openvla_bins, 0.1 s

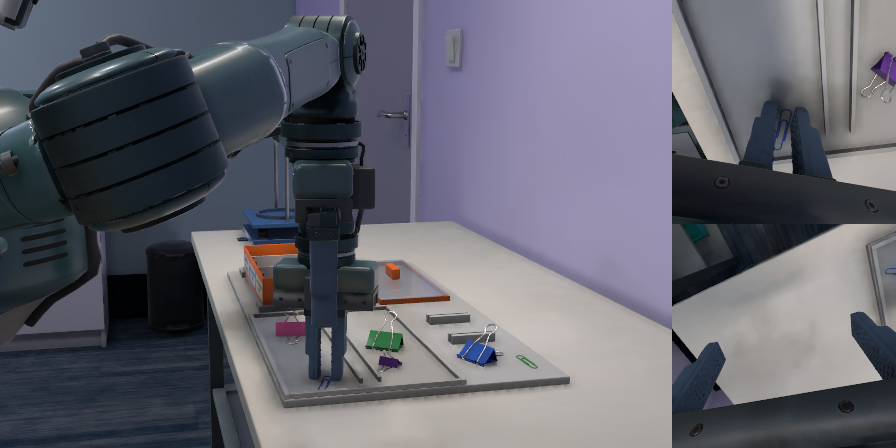R -12 61 774, 0 98 18, -4 -18 98, 110. L -11 162 985, -1 99 15, 99 3 -17, 14. Base. Camera 1157, 0 -98 -18

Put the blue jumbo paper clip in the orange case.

128 128 128 128 128 128 255 128 128 128 128 128 128 29 128 128 128
